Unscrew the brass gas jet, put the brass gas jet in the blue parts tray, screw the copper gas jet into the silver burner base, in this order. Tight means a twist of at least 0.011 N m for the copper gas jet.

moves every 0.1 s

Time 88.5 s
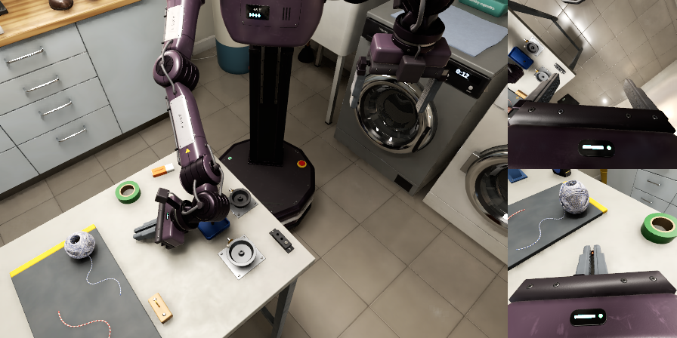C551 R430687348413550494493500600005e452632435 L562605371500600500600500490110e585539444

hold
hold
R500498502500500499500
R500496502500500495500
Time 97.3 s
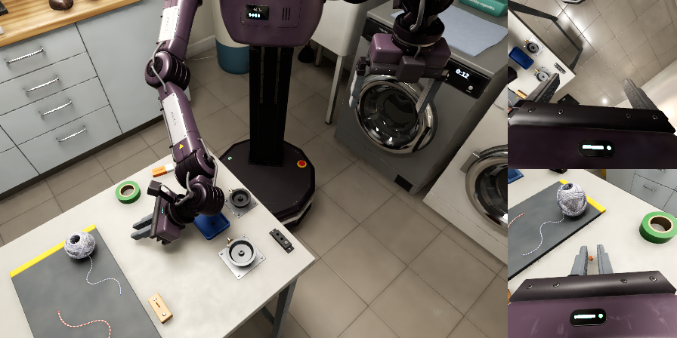C551 R429685349421560493496507600016e444635437 L561605371500600500600500490110e585539444

R502499502492507472500
R501499501493508473500
R501500501494508473500
R501500502495509472500
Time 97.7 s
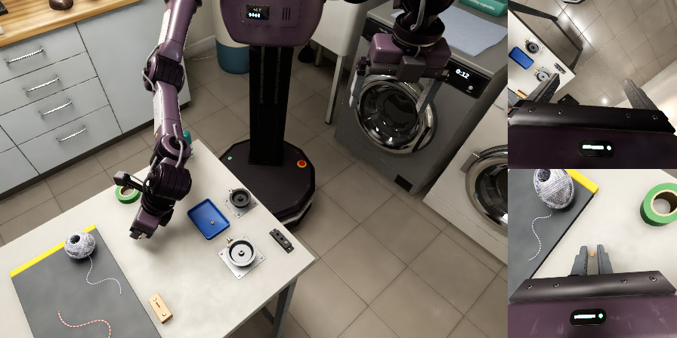C551 R430684349451587493513515598016e441641442 L562605371500600500600500490110e585539444

R501499502496510472500
R502499501496510472500
R501500502498511472500
R501500502499511473500
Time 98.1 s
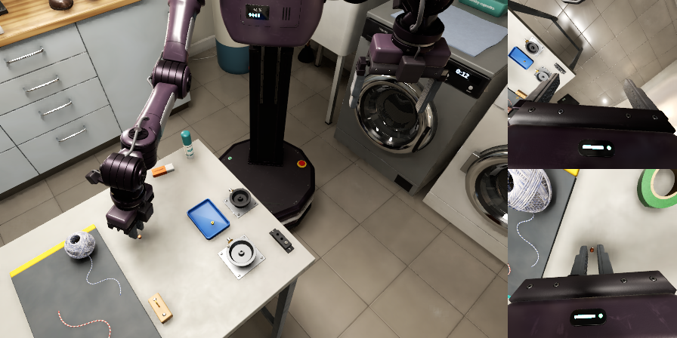C551 R430685349491599493534510594016e446642442 L562605371500600500600500490110e585539444

R502499501500508479500
R502499501500505486500
R501498501500503493500
R500498502500501498500
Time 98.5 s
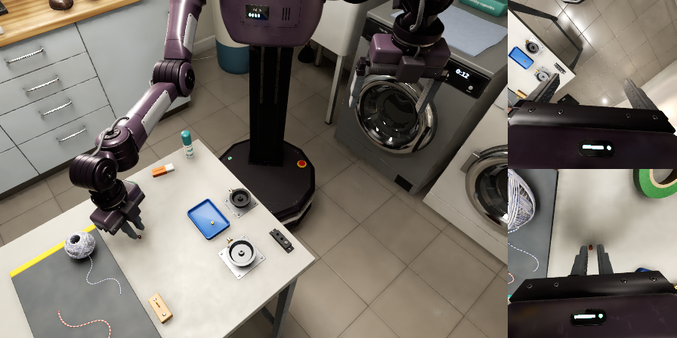C551 R431685349514599493543500590016e448639440 L561605371500600500600500490110e585539444

hold
hold
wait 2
R500499501
R499499501
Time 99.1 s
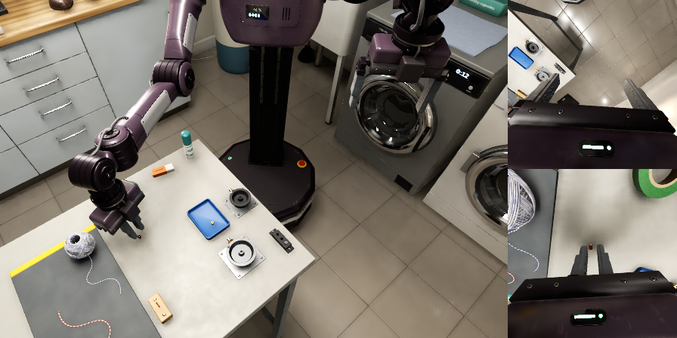C551 R431685349514599493543500590016e448639440 L562605371500600500600500490110e585539444

hold
hold
hold
R501501500
R502504499
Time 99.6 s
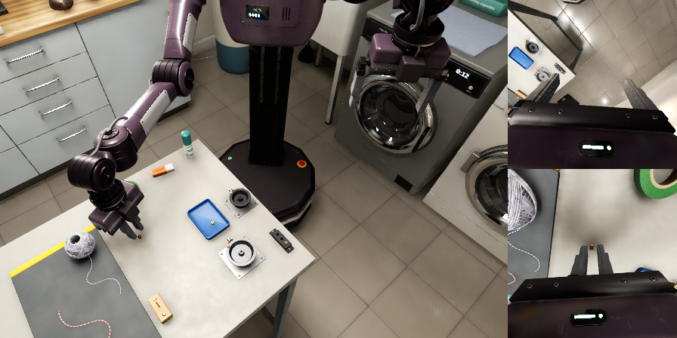C551 R431685348514599493543500590016e448639439 L562605371500600500600500490110e585539444

R503506499
R503507500
R502505501
R501502501
